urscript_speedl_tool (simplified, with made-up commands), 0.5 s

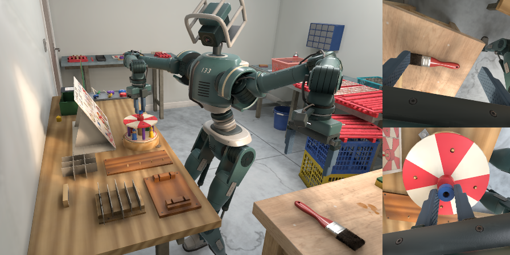R -230 469 1247, 0 100 1, 70 -1 71, 25. L 309 357 625, 0 100 0, -50 0 87, 110. Base. Camera 642, 1 40 91, 100 -3 0

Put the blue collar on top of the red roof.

right: speedl(in_tool([0.000, 0.000, 0.023, 0.00, 0.00, 0.00]), a=5)
right: rq_move(255)
left: speedl(in_tool([0.000, 0.000, 0.000, 0.00, 0.00, 0.00]), a=5)
left: rq_move(0)
set_base([0.000, 0.000, 0.000])
